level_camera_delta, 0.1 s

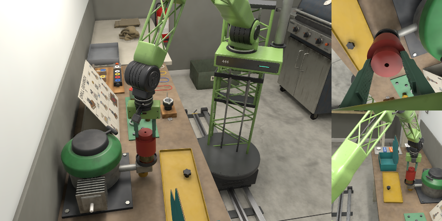R -77 625 805, 0 100 0, -100 0 -1, 52. Base. Camera 842, 0 54 84, 100 0 0

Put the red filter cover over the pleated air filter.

R500524500500500500492 B500500500
